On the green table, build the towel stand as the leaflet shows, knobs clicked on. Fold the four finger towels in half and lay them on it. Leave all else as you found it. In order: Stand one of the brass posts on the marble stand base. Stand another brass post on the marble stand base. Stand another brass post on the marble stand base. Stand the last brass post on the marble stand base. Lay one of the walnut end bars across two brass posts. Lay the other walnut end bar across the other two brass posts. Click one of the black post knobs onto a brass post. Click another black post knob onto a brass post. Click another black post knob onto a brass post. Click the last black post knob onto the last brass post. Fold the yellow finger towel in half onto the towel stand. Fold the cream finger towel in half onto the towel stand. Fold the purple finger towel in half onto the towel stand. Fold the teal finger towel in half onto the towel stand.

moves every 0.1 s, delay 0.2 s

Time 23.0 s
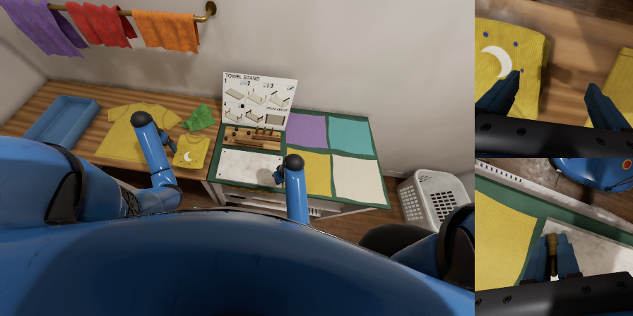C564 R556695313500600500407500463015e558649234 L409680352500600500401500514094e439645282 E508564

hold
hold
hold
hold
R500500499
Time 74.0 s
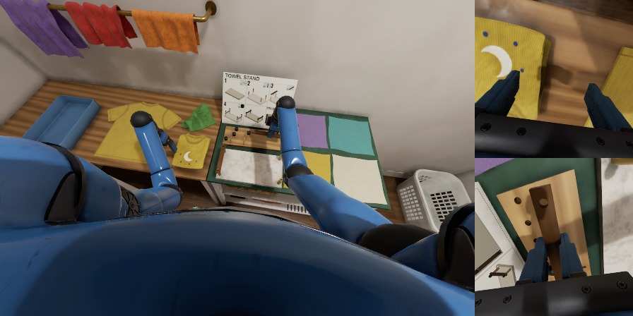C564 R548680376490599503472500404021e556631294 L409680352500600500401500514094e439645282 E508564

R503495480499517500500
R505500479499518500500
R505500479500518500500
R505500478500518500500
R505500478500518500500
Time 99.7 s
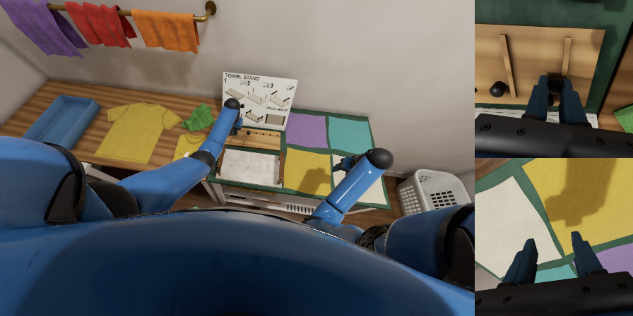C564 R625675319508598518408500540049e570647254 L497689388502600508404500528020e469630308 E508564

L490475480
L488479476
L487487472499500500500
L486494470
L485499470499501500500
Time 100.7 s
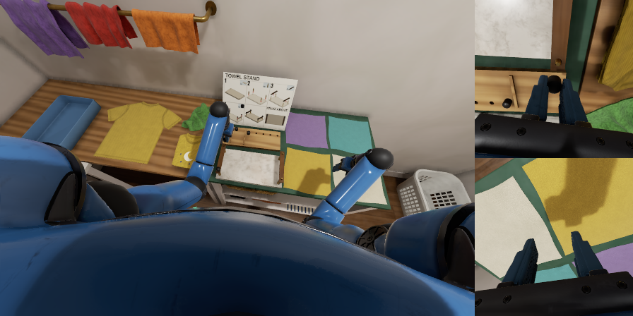C564 R625675319508598518408500540049e570647254 L486677364502600507404500528020e461643288 E508564

L500500500
hold
hold
hold
L499500497
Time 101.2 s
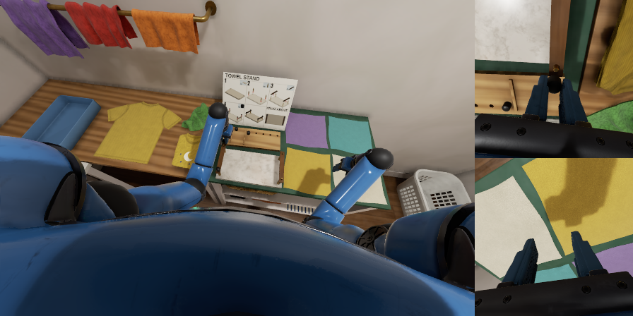C564 R625675319508598518408500540049e570647254 L485677363502600506404500528020e461643287 E508564

L498500493
L498500492
L498500492
L499500495
hold
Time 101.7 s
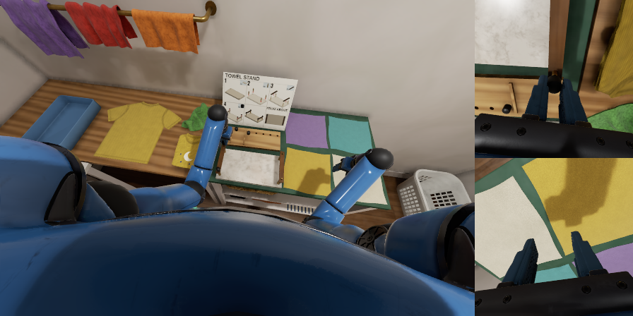C564 R625675319508598518408500540049e570647254 L484677360502600506404500528020e460644284 E508564

hold
hold
L500502500501500500500
L500505500
L500506500
L500505499
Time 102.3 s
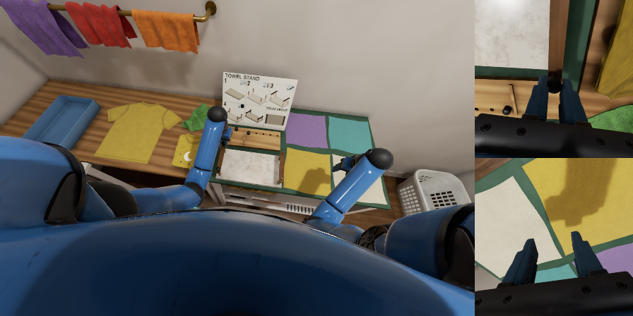C564 R625675319508598518408500540049e570647254 L485678360502600507404500528020e460644283 E508564

L499507499
L499510500
L500510500
L500509499
L499511499
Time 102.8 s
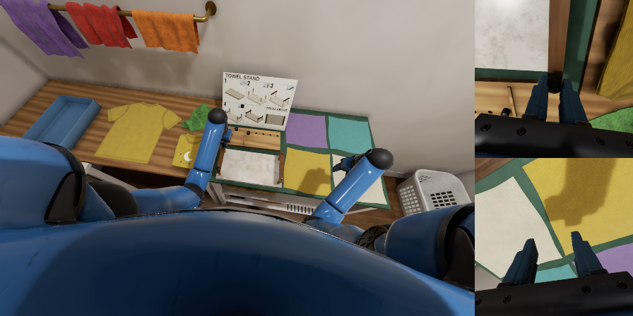C564 R625675319508598518408500540049e570647254 L484680360502600508404500528020e460644283 E508564

L499509499
L500500501500500500500
L500500501
hold
hold
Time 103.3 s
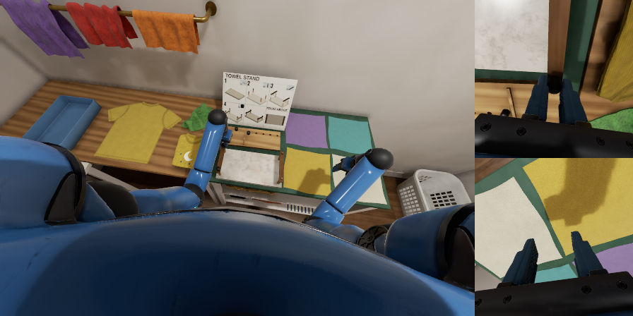C564 R625675319508598518408500540049e570647254 L485681360502600508404500528020e459645283 E508564

hold
hold
hold
L500500500499500500510
L500500499
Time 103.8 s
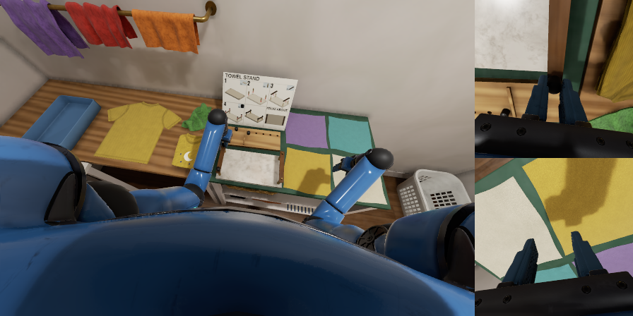C564 R625675319508598518408500540049e570647254 L485681360502600508404500528020e459645283 E508564

hold
hold
hold
hold
hold
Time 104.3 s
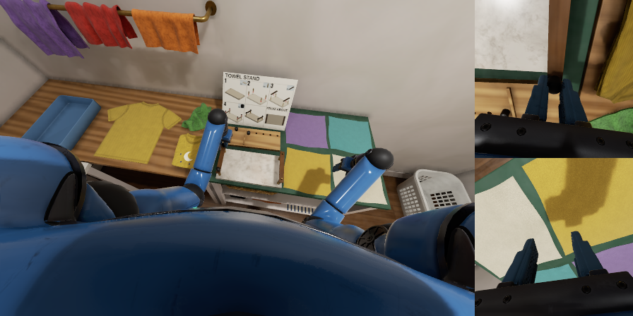C564 R625675319508598518408500540049e570647254 L485681360502600507404500528020e460645283 E508564

hold
L499500500
hold
L500500500
hold
hold
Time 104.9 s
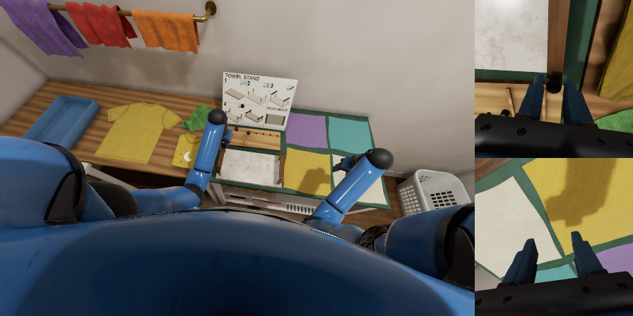C564 R625675319508598518408500540049e570647254 L484681360502600507404500528030e459645283 E508564

L500495501
L501491503
L504489510501501500500
L508490518501503500500
L511494526500505500500
L514499532500507500500
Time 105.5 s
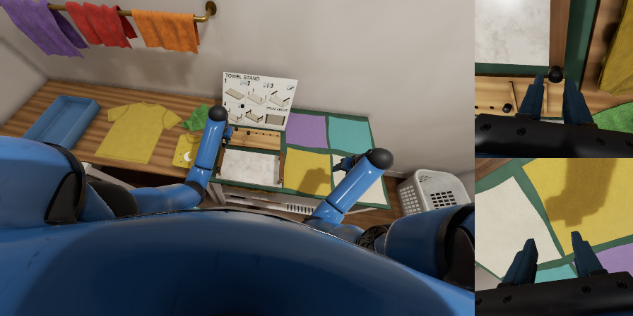C564 R625675319508598518408500540049e570647254 L486677365503600508405500530030e461643288 E508564

L516502534500507500500
L516502534501507500500
L515503534501508500500
L514507532501507500500
L513513529501505500500
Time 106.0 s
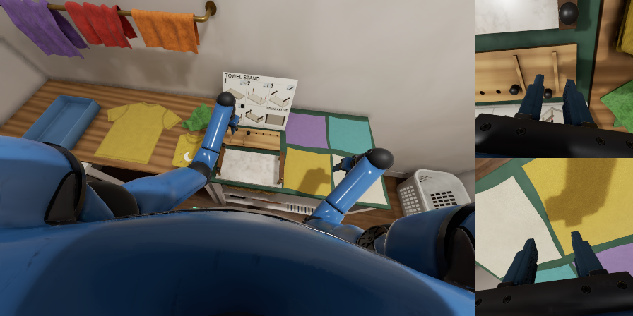C564 R625675319508598518408500540049e570647254 L495678383503600507410500543030e467633304 E508564

L511519526
L508522522
L507522517
L505517512
L503510507
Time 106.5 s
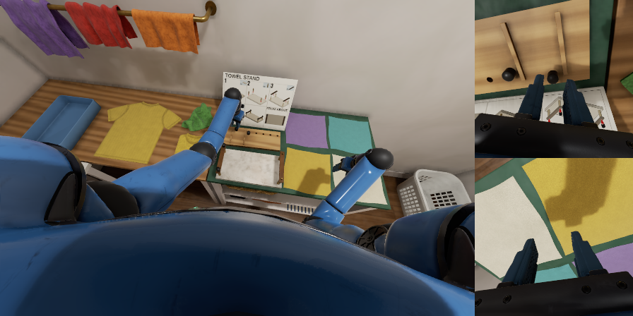C564 R625675319508598518408500540049e570647254 L500688396503600507412499547030e472622317 E508564

L501504503
hold
L499500500
hold
hold
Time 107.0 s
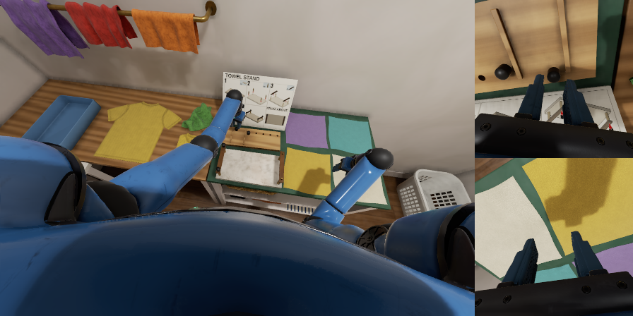C564 R625675319508598518408500540049e570647254 L501691398503600508412499547030e473619319 E508564

hold
L500503500
L501507500
L501510500
L500511500500501499500
L500510499
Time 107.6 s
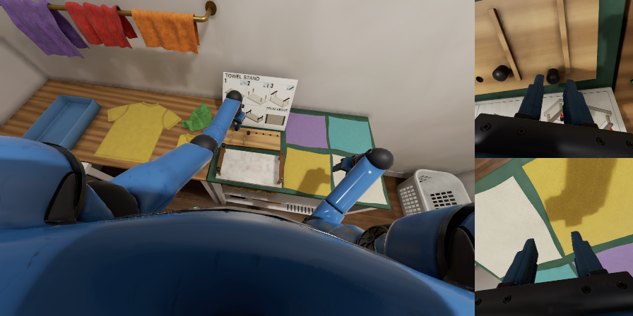C564 R625675319508598518408500540049e570647254 L501693399503600508412499547030e473618320 E508564

L500508499
L500505500
L500501500
hold
hold
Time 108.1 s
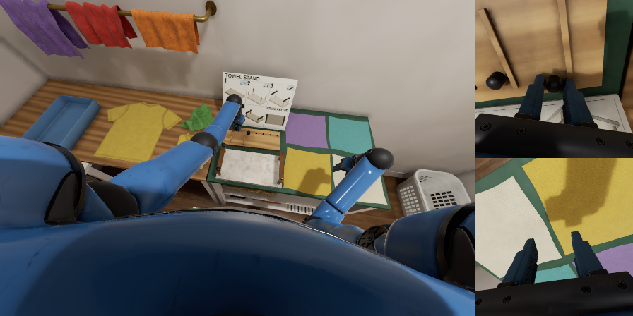C564 R625675319508598518408500540049e570647254 L501697399504600508412500548030e474617321 E508564

L500501500500500500470
hold
hold
hold
hold
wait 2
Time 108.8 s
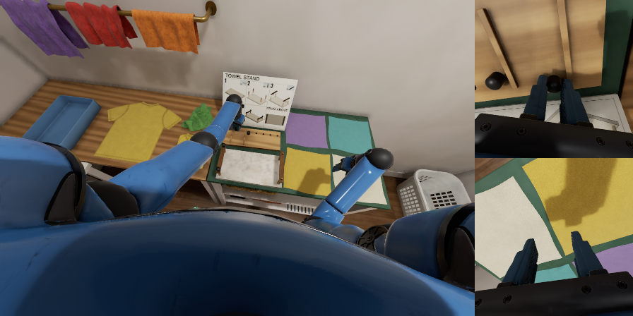C564 R625675319508598518408500540049e570647254 L501697399504600508412500548020e474617321 E508564

hold
L500498500
L500495500
L500489500
L500483499
L502478497
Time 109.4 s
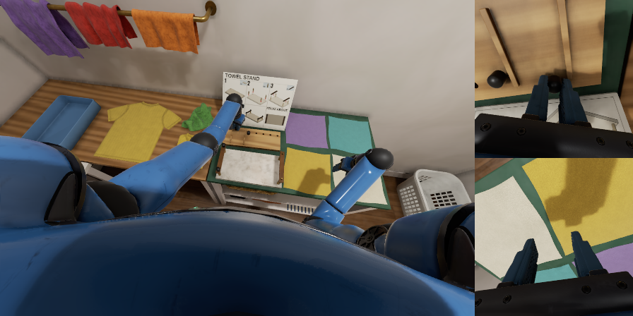C564 R625675319508598518408500540049e570647254 L501694398504600508412500548019e473618320 E508564

L506476495
L513478489
L519479483
L523481479
L525483477
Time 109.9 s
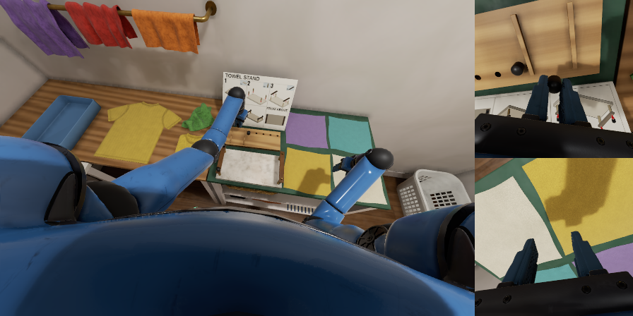C564 R625675319508598518408500540049e570647254 L507683394504600508412500548019e475623314 E508564

L527488477
L529493478
L530497477
L530498478
L531499478
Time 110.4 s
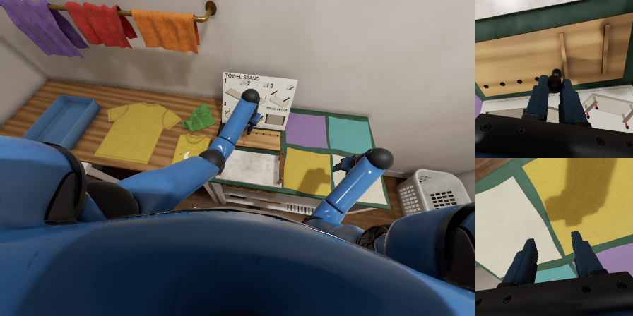C564 R625675319508598518408500540049e570647254 L522677381504600508412500548019e480627307 E508564

L531500477
L531499477
L530499478
L530499478
L531499478
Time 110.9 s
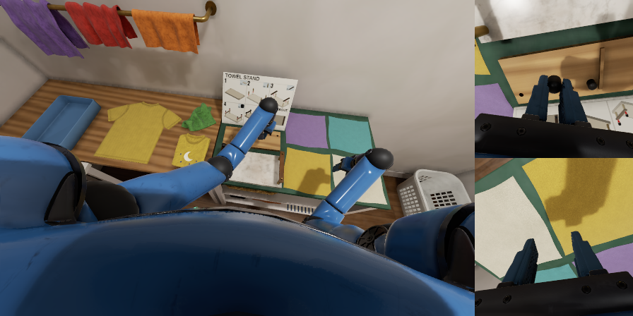C564 R625675319508598518408500540049e570647254 L539676368504600508412500548019e487627302 E508564

L531499478
L530499478
L527499480
L524499483
L520500486
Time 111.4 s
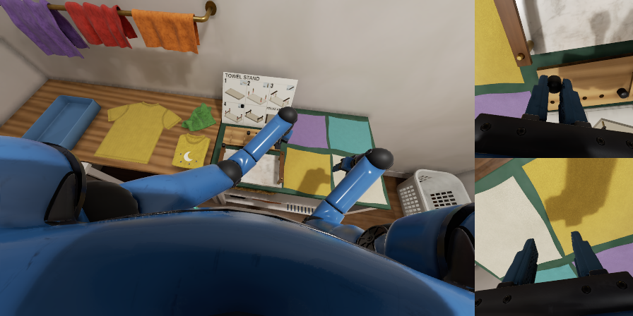C564 R625675319508598518408500540049e570647254 L556676356504600508412500548019e495625297 E508564

L515499489
L510499492
L506499496
L502500498
L500500499
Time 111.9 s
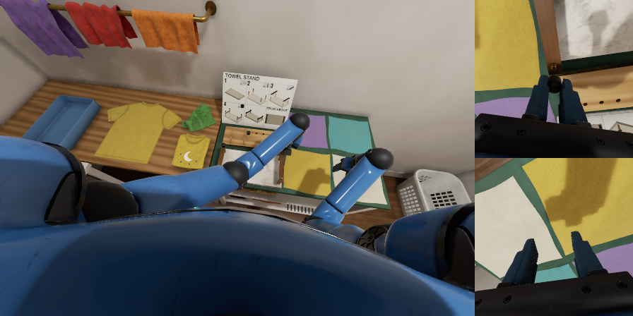C564 R625675319508598518408500540049e570647254 L564676351504600508412500548019e500624296 E508564

hold
hold
L498500497499499500500
L497501493
L496502492500500500500
L496502493
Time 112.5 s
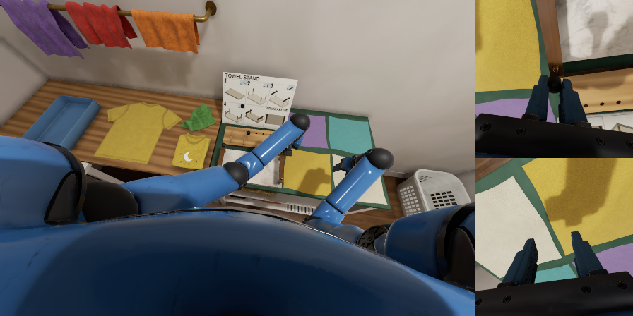C564 R625675319508598518408500540049e570647254 L563676349504600507412501547019e499625295 E508564

L497501495
hold
hold
hold
L500501500
L500503500
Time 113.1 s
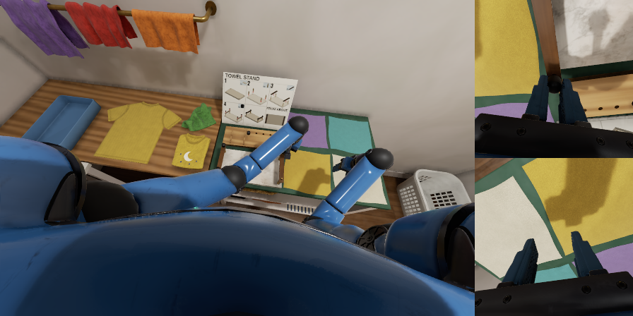C564 R625675319508598518408500540049e570647254 L562677347504600507412500547019e497627293 E508564

L500504500
L500505500
L500505501
L500505501
L501505500
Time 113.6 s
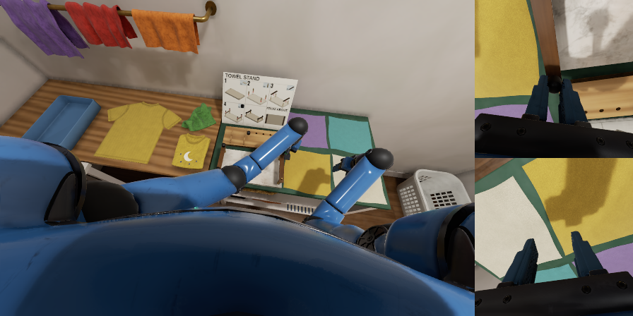C564 R625675319508598518408500540049e570647254 L562680347504600507412500547019e497627293 E508564

L500506500
L500508500
L500510500
L499511500500500501500
L501500501500500500500
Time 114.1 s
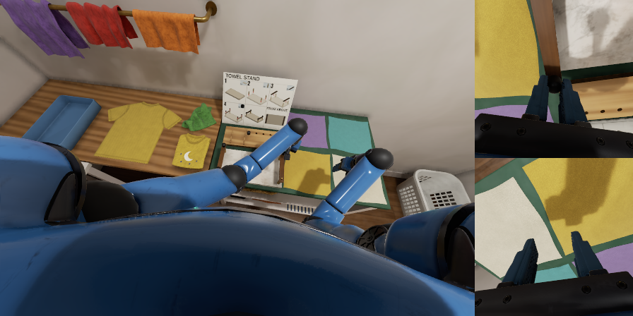C564 R625675319508598519408500540049e570647255 L563680348505600508412501547019e498626294 E508564

L499500500
hold
hold
hold
hold
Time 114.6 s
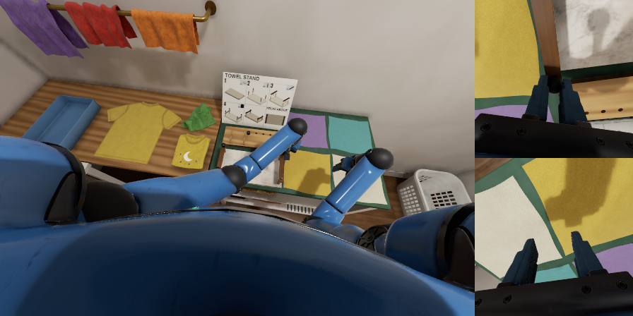C564 R625675319508598518408500540049e570647254 L562680348505600507412501547019e497627293 E508564

L500500500
L500500500500500501511
L499500499
hold
hold
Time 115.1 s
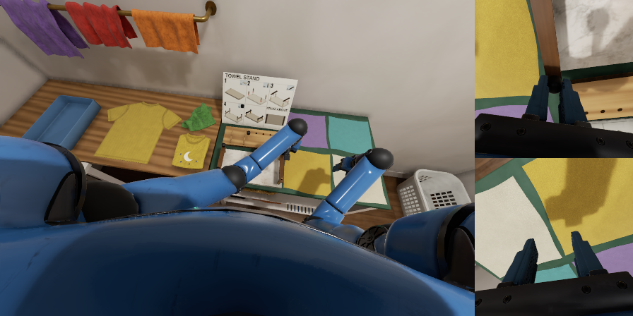C564 R625675319508598518408500540049e570647254 L562680348504600508412500547019e497627293 E508564

hold
hold
L501496500
L501492501
L497488505
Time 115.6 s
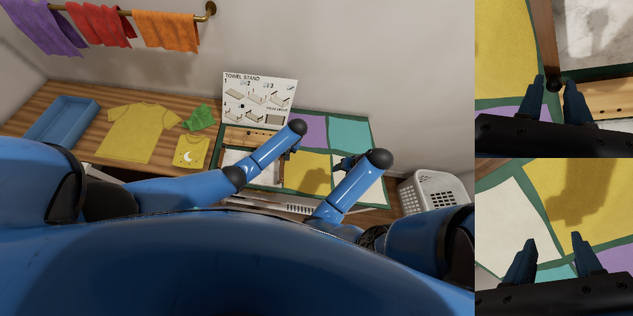C564 R625675319508598518408500540049e570647254 L562679348504600508412500547030e498627293 E508564

L491488510500500499500
L483493518
L475499525
L471502528
L470502529
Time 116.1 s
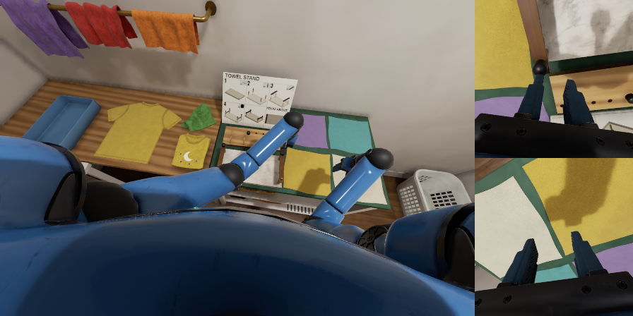C564 R625675319508598518408500540049e570647254 L555676356505600508412501547030e494627297 E508564

L471502529500500501500
L471502529
L471501529
L471502529
L472505528
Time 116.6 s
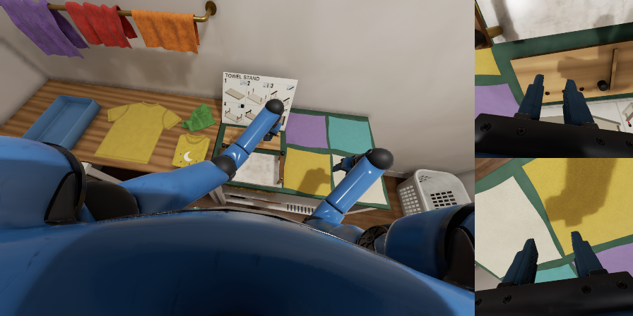C564 R625675319508598518408500540049e570647254 L539677372504600507412500547030e488625304 E508564

L473509527
L476515524
L479521521
L483522517
L486519513
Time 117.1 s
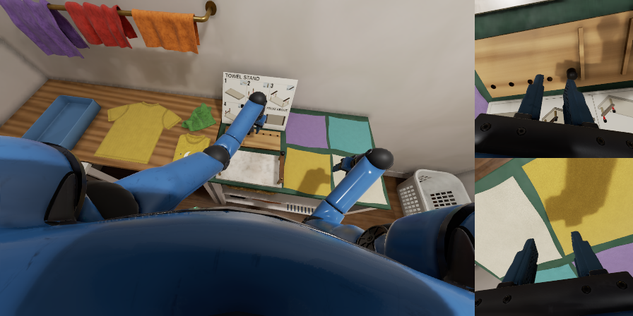C564 R625675319508598518408500540049e570647254 L524685387504600507412500547030e483622312 E508564

L491513509
L495507506
L498503502
hold
hold
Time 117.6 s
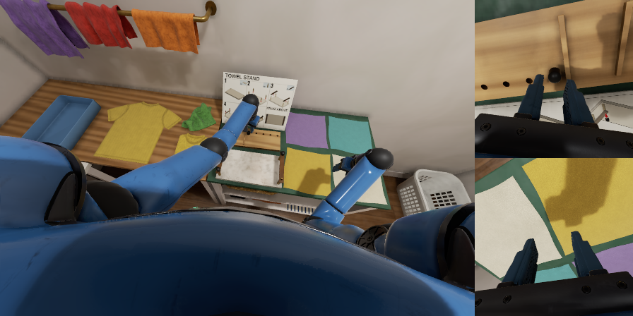C564 R625675319508598518408500540049e570647254 L520691391504600507412500547030e482618316 E508564

hold
L500504500
L500507500
L500509500500501500500
L499511500
